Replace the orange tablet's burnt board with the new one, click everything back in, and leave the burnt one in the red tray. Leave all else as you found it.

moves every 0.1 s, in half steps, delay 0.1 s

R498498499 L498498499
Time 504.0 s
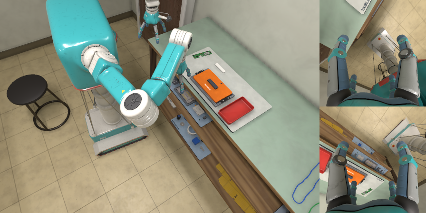C558 R519667386500600499461501592126t500427623i572500623m500572623r428500623e486626324 L493666466500600500539500408126t500573623i573500623m500427623r427500623e466628531

B500500498
B500500492
B500500484
B500500475
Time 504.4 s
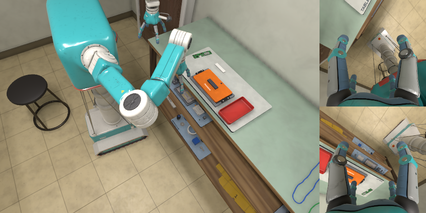C558 R519667385500600499462501592126t500427623i572500623m500572623r428500623e485626323 L493667465500600500538499408126t500573623i573500623m500427623r427500623e466628531

R497496497 L497496497 B500499467
B500498461
B500497455
R500498500 B500495448
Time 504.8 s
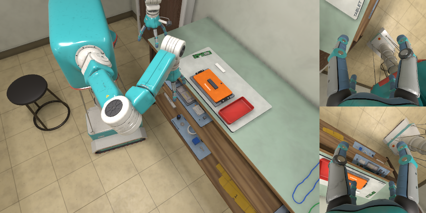C558 R511666374500600499471501596126t500427623i572500623m500572623r428500623e473626318 L494666457500600500529500404126t500573623i573500623m500427623r427500623e473628526

B500494442
R499498498 L499498498 B500492438
B500490433
B501488428
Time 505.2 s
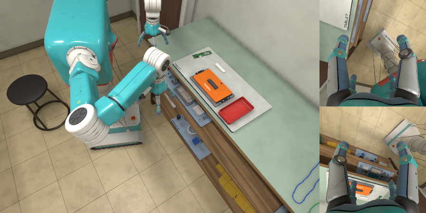C558 R496667358500600499489501599126t500427623i572500623m500572623r428500623e449626310 L494666443500600500511499401126t500573623i573500623m500427623r427500623e485628515

B502486425
B502484424
B503482423
L500498500 B503480422
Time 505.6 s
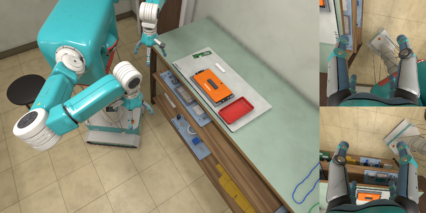C558 R473667342499600499512501599126t500427623i572500623m500572623r428500623e416626306 L490666425500600500488500401126t500573623i573500623m500427623r427500623e498628498

R498498499 B504477425
B504475430
B503472431
B502470436
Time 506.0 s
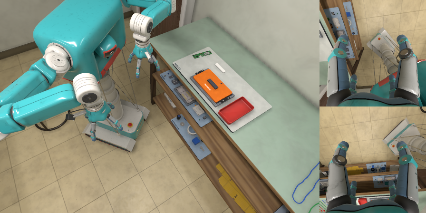C558 R444667331499600499538501593126t500427623i572500623m500572623r428500623e380626310 L483666406500600500462500407126t500573623i573500623m500427623r427500623e510628474

B502468436
B502465438
B501463447
B501460455
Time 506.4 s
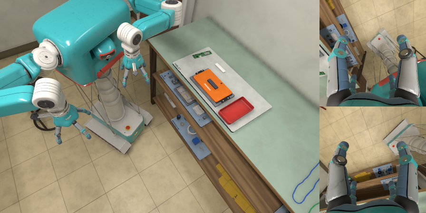C558 R418667327499600500558501581126t500427623i572500623m500572623r428500623e350626322 L473666391500600500442500419126t500573623i573500623m500427623r427500623e515628451

B500458457
R501498498 B500456463
B499455468
B499453475
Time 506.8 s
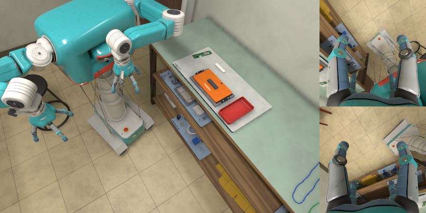C558 R399667327499600500571501570126t500427623i572500623m500572623r428500623e332626335 L464666381500600500429500430126t500573623i573500623m500427623r427500623e515628433

B498451486
B498450490
B497449490
B496448499
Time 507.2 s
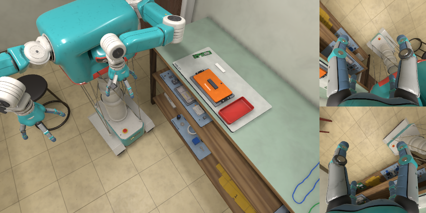C558 R391667328499600500577501564126t500427623i572500623m500572623r428500623e323626342 L460667377500600500423499436126t500573623i573500623m500427623r427500623e515628423

R500498500 B497447505
B504448494
B516447492
B528447494
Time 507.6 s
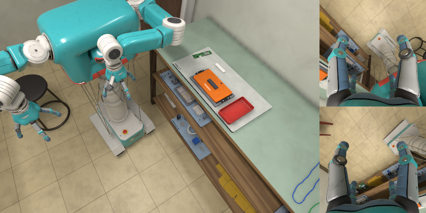C558 R388666328499600499579501561126t500427623i572500623m500572623r428500623e320626345 L459666374500600499421499439126t500573623i573500623m500427623r427500623e515628418

B538448490
B547448483
B554448479
B559447474
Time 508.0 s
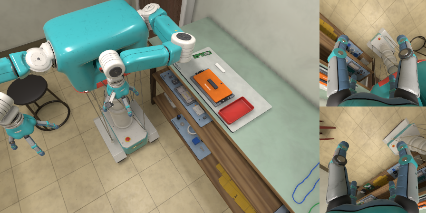C558 R388666314499600500585501553126t500427623i572500623m500572623r428500623e322626339 L463666353500600499415499447126t500573623i573500623m500427623r427500623e523628394

B562447472
B562447473
B560446476
B556446481
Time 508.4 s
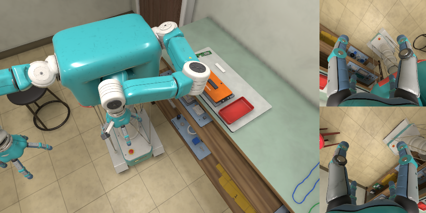C558 R386667297499600500591501541126t500427623i572500623m500572623r428500623e324626331 L466666324500600500408499460126t500573623i573500623m500427623r427500623e531628357

B550445487
B543445493
B534444501
B523443510
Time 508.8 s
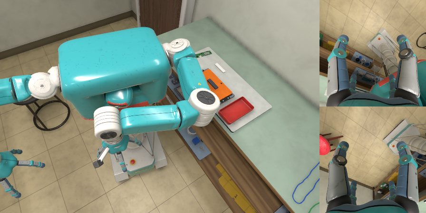C558 R384667285499600500595501531126t500427623i572500623m500572623r428500623e325626325 L466667304500600500405500469126t500573623i573500623m500427623r427500623e533628328

hold
R500496506 B508442526
L504496501 B507443521
B507444516
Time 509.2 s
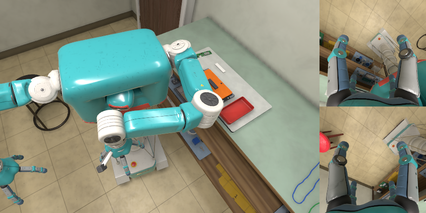C558 R388666281499600500594501534126t500427623i572500623m500572623r428500623e328626318 L469666302500600500406499467126t500573623i573500623m500427623r427500623e536628325

R496498499 B508444528
B509445537
R501496502 B510445545
B511446557
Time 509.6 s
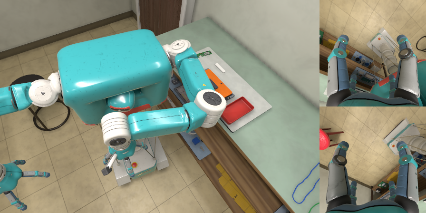C558 R392666276499600500593501537126t500427623i572500623m500572623r428500623e330626313 L473666300500600500407500463126t500573623i573500623m500427623r427500623e538628326

B512447567
R502498499 B512449572
B513450579
L502498501 B514452580
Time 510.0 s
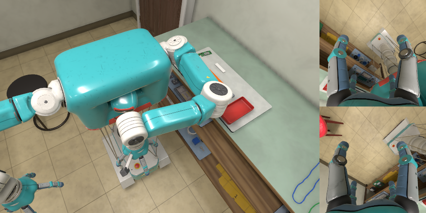C558 R408667266499600500587501550126t500427623i572500623m500572623r428500623e340626295 L484666301500600500413500450126t500573623i573500623m500427623r427500623e545628334

B515454586
L502498501 B515455595
R504498501 B515457600
B514460604
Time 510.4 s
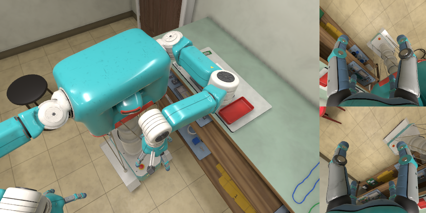C558 R430667255499600500577501564126t500427623i572500623m500572623r428500623e358626272 L500666303500600500423500436126t500573623i573500623m500427623r427500623e553628347

B513462607
L502498501500498500500 B512465609
R502498501500498500500 B511468610
B511471611
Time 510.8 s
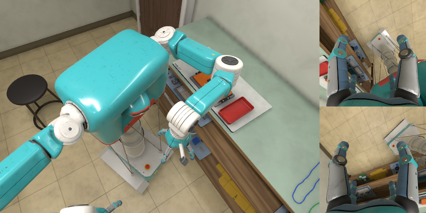C558 R463667247499600500560501580126t500427623i572500623m500572623r428500623e388627247 L519666310500600499441500419126t500573623i573500623m500427623r427500623e561628364

B510474612
B510478613
B511481610
L499498502 B512485605
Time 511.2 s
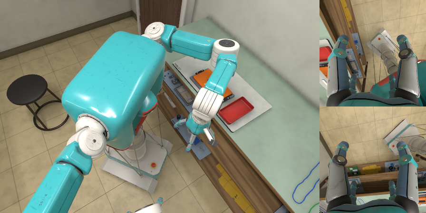C558 R499667248499600500536501593126t500427623i572500623m500572623r428500623e427627228 L537666323500600499464500407126t500573623i573500623m500427623r427500623e563628386

B512488606
B513491605
B513494599
B514497593
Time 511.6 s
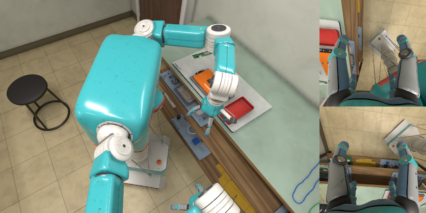C558 R534667258499600499511501599126t500427623i572500623m500572623r428500623e469627220 L551666341500600499489499401126t500573623i573500623m500427623r427500623e560628408

B514500587
B514502582
R498498501 B514505577
B514507569
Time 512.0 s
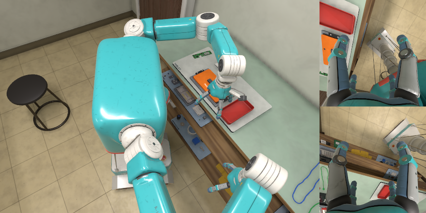C558 R564667275500600499486501599126t500427623i572500623m500572623r428500623e511627223 L560666360500600500514500401126t500573623i573500623m500427623r427500623e552628428

B514509561
R500498500500502500500 B513511552
L500498500500502500500 B511513542
B509515533
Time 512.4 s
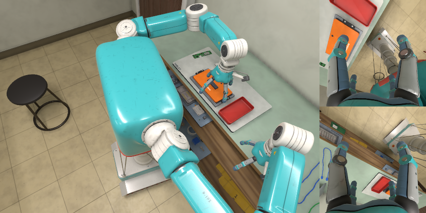C558 R587667296500600499466501594126t500427623i572500623m500572623r428500623e547627234 L565666378500600500534499406126t500573623i573500623m500427623r427500623e543628443

L499498498 B508517527
R498498499 B506519522
B504520515
B502521513
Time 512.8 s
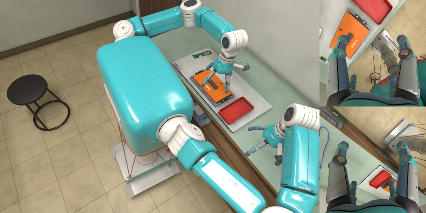C558 R599667310500600499456501590126t500427623i572500623m500572623r428500623e568627245 L568667389500600499544499410126t500573623i573500623m500427623r427500623e537628451

R495496496 B501522511
B500522510
B499523507
hold
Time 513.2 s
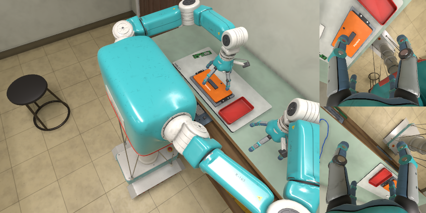C558 R602667314500600499453501588126t500427623i572500623m500572623r428500623e574627248 L569666391500600500547499412126t500573623i573500623m500427623r427500623e536628454

R497496497
hold
hold
hold
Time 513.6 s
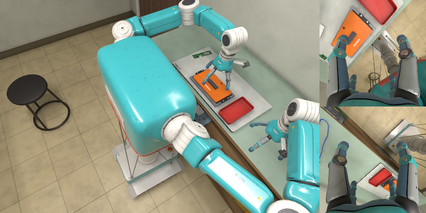C558 R602667313500600499453501588126t500427623i572500623m500572623r428500623e574626248 L569666391500600500547500412126t500573623i573500623m500427623r427500623e535628454

hold
hold
hold
hold
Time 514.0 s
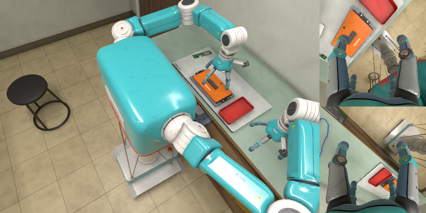C558 R602667314500600499452501588126t500427623i572500623m500572623r428500623e574626249 L568666391500600500547500412126t500573623i573500623m500427623r427500623e535628454

Ri501500500r499500500 B500500500
Ri506500497r494500497
Ri512500494r488500494
Ri515500492r485500492
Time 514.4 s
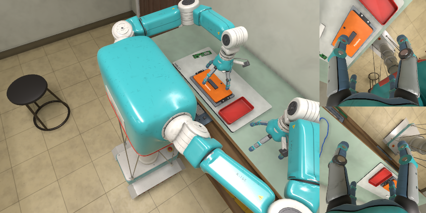C558 R602667314500600499452501588126t500427623i576500622m500572623r424500622e575626249 L569666392500600500548500412126t500573623i573500623m500427623r427500623e535628454

Ri514500491r486500491
Ri510500493r490500493
hold
Ri504500496r496500496
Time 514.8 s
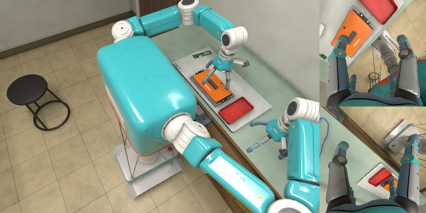C558 R602667314500600499452501588126t500427623i591500613m500572623r409500613e574626249 L568666392500600500548500412126t500573623i573500623m500427623r427500623e535628454

Ri503500497r497500497
R499500502500496500500t500507500i504500496m500494500r496500496 L499500502500504500500t500493500i493500500m500507500r507500500
R502506507500488500500t500512500m500488500 L502508507500512500500t500488500i488500500m500512500r512500500e496492507
R506514514500478500500t500511500m500489500 L505516512500520500500t500489500i489500500m500511500r511500500e495490509
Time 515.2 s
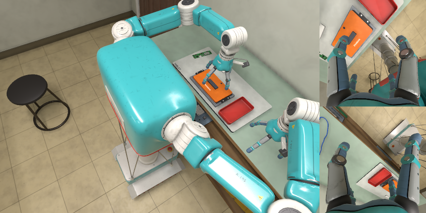C558 R602667314500600499450501587123t500432624i592500613m500568624r408500613e575627249 L568667392500600500545500411123t500568624i568500624m500432624r432500624e535628454

R511520520500470500500t500509499m500490499 L506520516500530500500t500491500i489500500m500511500r511500500e496504513
R512522524500464500500t500506500m500490500 L507524519500534500500t500494500i490500500m500510500r510500500e498516516
R512524524500462500500t500505500m500489500 L509526521500536500500t500495500i496500500m500504500r504500500
R512524524501464498500t500505500m500488500 L509526521500536500500t500495500i496500500m500504500r504500500
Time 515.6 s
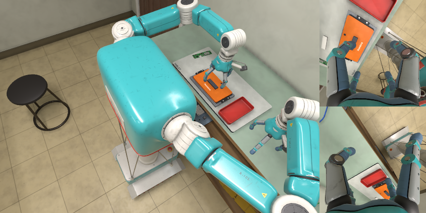C558 R604672319500600499431500572098t500443623i592500612m500555623r408500612e580632252 L570672396500600500524500403098t500556624i555500624m500445624r445500624e534629457

R512524524501464498500t500506500m500489500 L507526521500536500500t500498501i488500500m500512500r512500500
R512522524502464501500t500508500m500489500 L507526521500536500500t500504500i499500500m500501500r501500500
R512522524502464501500t500508500m500488500 L509526521500536500500t500498500i501500500m500499500r499500500
R512524524500462500500t500508500m500488500 L509528521500536500500t500497499
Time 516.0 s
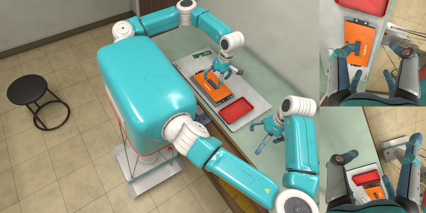C558 R608678324500600500414500551076t500452623i592500612m500541623r408500612e586638257 L572679401500600500497500400092t500556624i549500624m500451624r451500624e533633460

R512524524500462500500t500507500m500488500 L509528521500536500500
R511524526501464498500t500511500m500494500 L507526521500536500500
R512524524501464498500t500512500m500494500 L507524519500536500500
R512524524500464500500t500512500 L509526519500536500500
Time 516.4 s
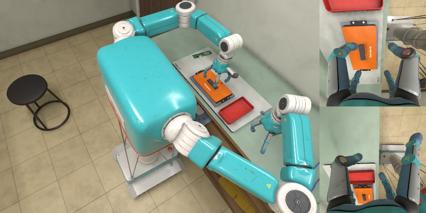C558 R610684330500600499403500524054t500463623i592500612m500530624r408500612e590644262 L574685405500600500470500405090t500552623i552500624m500448624r448500624e533638463

R512524524500464500500t500508498i503500497m500486496r497500497 L509526521500536500500
R512524524501462498500t500502500i504500497m500499500r496500497 L509526521500536500500
R512522524502462499500t500502500i502500498r498500498 L509526521501536498500
R512522524502464501500m500505501 L507526521500536500500
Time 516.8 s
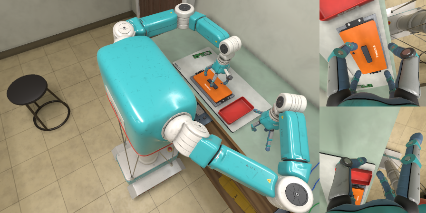C558 R614690335500600499400500496038t500472623i593500612m500523622r407500612e594649267 L577691410500600500445500417090t500552623i552500624m500448624r448500624e532642466

R512524524500464500500i503500497r497500497 L507526521500536500500
R512524524501464498500 L509526521500534500500
R512522524501464498500 L507526521500534500500
R511520522501466498500 L507524519500532500500
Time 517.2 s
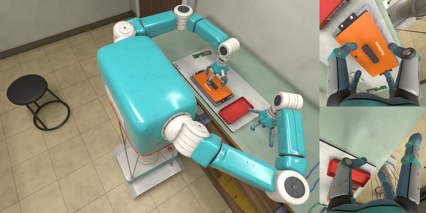C558 R617695341500600500405500469040t500473623i592500612m500526623r408500612e596654272 L579698415500600500425500434090t500552623i552500624m500448624r448500624e530645468

R507516519500474500500 L506518514500526500500
R505510512500482500500 L502510509500516500500
L499502504500508500500
L498498499
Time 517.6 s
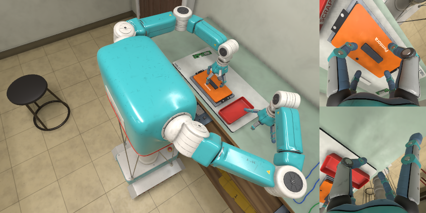C558 R618699344500600500412499452040t500473623i592500612m500526623r408500612e598657276 L580702418500600500415500448090t500552623i552500624m500448624r448500624e530647469

hold
R498498499
hold
hold
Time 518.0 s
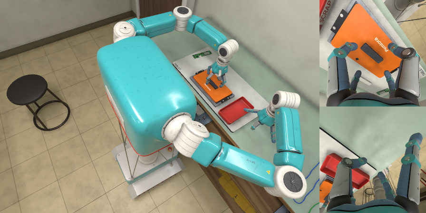C558 R618699344500600500412500452040t500473623i592500612m500526623r408500612e598657276 L580702418500600500414500448090t500552623i552500624m500448624r448500624e530648469

hold
hold
hold
R498494499 L499494498
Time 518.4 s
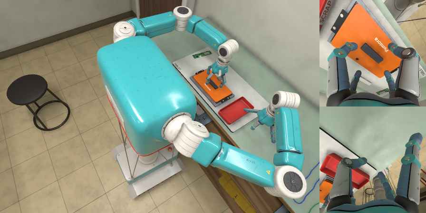C558 R618699344500600500412500452040t500473623i592500612m500526623r408500612e598657276 L580702418500600500414500448090t500552623i552500624m500448624r448500624e530648469

hold
hold
hold
R499496498500492500500 L498512499
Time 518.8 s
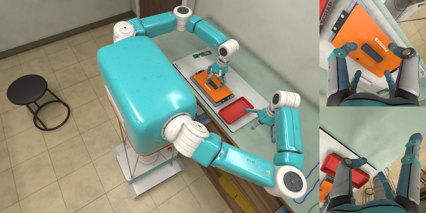C558 R618699344500600500412500452040t500473623i592500612m500526623r408500612e598657276 L580701417500600500414500448090t500552623i552500624m500448624r448500624e530647469

R499496498500482500500 L498526499
R498498499500472500500 L498528499499500498500
R498498499500466500500 L500526500
R498496499501466498500 L498520499
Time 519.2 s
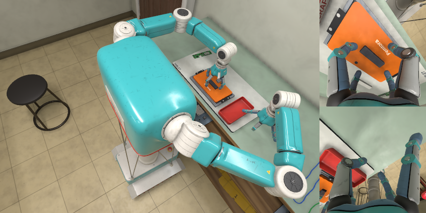C558 R618699344500600500421499439040t500473623i592500612m500526623r408500612e598656276 L580707417500600500414500448090t500552623i552500624m500448624r448500624e530650469

R498496499501466498500 L498514499t500495500i497500500m500503500r503500500
R498498499500464500500 L498508499t500494500i496500500m500504500r504500500
R498498499500464500500
R498496499500466500500 Lt500498500i496500500m500504500r504500500
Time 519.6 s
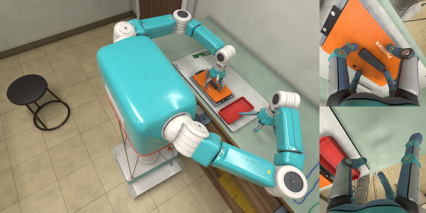C558 R618699344500600500440500420040t500473623i592500612m500526623r408500612e598656276 L580710417501600500414500448082t500547623i549500624m500451624r451500624e529652469

R499496498500466500500 Lt500499500i496500500m500504500r504500500
R498498499500464500500 Lt500498500i496500500m500504500r504500500
R498498499502464501500 Lt500495500i496500500m500504500r504500500
R498496499502466501500 Li495500500m500505500r505500500
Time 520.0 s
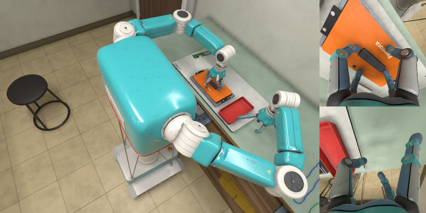C558 R618699344500600500464500407040t500473623i592500612m500526623r408500612e598656276 L580710417501600500414500448076t500545623i545500624m500455624r454500624e529652469

R499496498501466498500 Lt500495500i495500500m500505500r500500499
R498496499501464498500 Lt500495500i495500500m500505500
R498498499500464500500 Lt500495500i500500499m500505500r499500500
R498498499500466500500 Lt500495500m500506499
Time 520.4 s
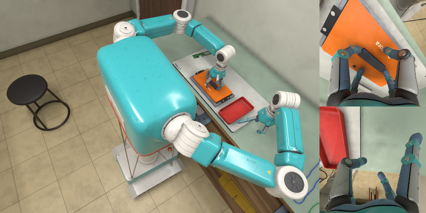C558 R618698344500600500490500401040t500473623i592500612m500526623r408500612e598655276 L580710417501600500414500448064t500538623i542500624m500461624r454500623e529652469

R498498499500466500500 Lt500495500m500506500
R498496499500466500500 Lt500495500m500506500
R498496499500466500500 Lt500495500m500505500
R498498499501464498500 Lt500495500m500506500
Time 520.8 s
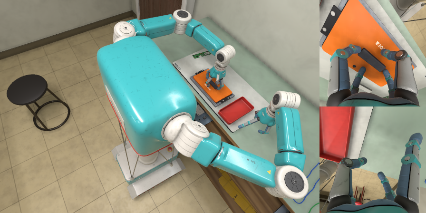C558 R618698344500600500516500401040t500473623i592500612m500526623r408500612e598655276 L580710417501600500414500448051t500532623i543500623m500467623r454500623e529652469

R498498499501464498500 Lt500495500m500505500
R498498499500466500500 Lt500495500m500505500
R500496500500468500500 Lt500495500m500506500
R500498500500474500500 Lt500495500m500505500
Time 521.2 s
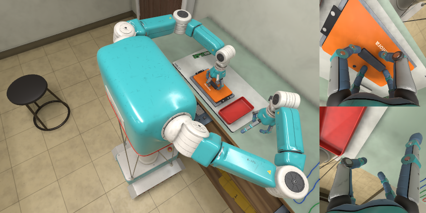C558 R618699344500600500541500409040t500473623i592500612m500526623r408500612e598655276 L580710417501600500414500448039t500526623i543500623m500473623r454500623e529652469

R498498499500482500500 Lt500495500m500506500
R498498499500490500500 Lt500495500m500506500
Lt500495500m500506500
R498496499 Lt500495500m500506500
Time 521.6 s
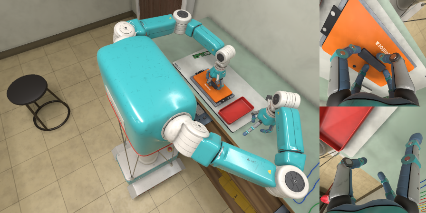C558 R618699344500600500552500415040t500473623i592500612m500526623r408500612e598655276 L580710417501600500414500448026t500520623i543500623m500480624r454500623e529652469

Lt500495500m500506500
Lt500495500m500501500
hold
Lt500487493i479500496m500522488r521500496
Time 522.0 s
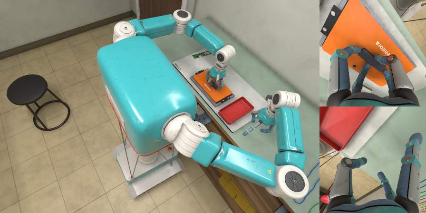C558 R618698344500600500552500415040t500473623i592500612m500526623r408500612e598655276 L580710417501600500414500448019t500515624i543500623m500482624r454500623e529652469

Lt500476483i460500485m500538471r541500486
Lt500469472i451500472m500545455r552500473
Lt500475478i456500476m500539462r545500477
Li456500475m500539461r546500477
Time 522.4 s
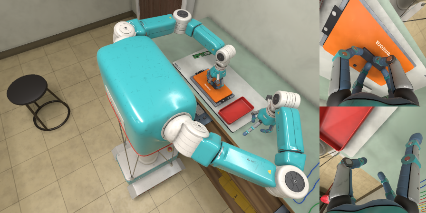C558 R618698344500600500552500415040t500473623i592500612m500526623r408500612e598655276 L580710417501600500414501448009t500510621i537500622m500487622r460500622e529652469

Lt500474477i455500474m500540460r546500476
Lm500540459r547500475
hold
hold
